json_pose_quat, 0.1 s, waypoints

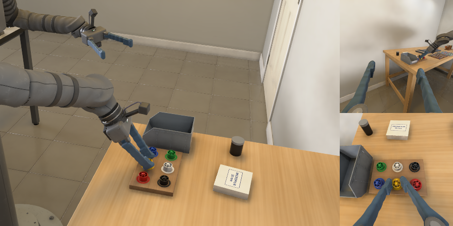R 635 -274 36, 57 1 -82, 2 -100 0, 23. L 474 247 154, 75 -66 -7, -66 -74 -12, 124. Camera 661 -1083 690, 3 85 -52, 100 2 8
{"right": {"position": [0.635, -0.274, 0.036], "rotation": [0.003, -0.954, -0.010, -0.300], "gripper": 0.023}, "left": {"position": [0.474, 0.247, 0.154], "rotation": [0.204, 0.668, -0.298, 0.650], "gripper": 0.124}}

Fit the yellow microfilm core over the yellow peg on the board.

{"right": {"position": [0.635, -0.274, 0.035], "rotation": [0.005, -0.954, -0.016, -0.298], "gripper": 0.014}}
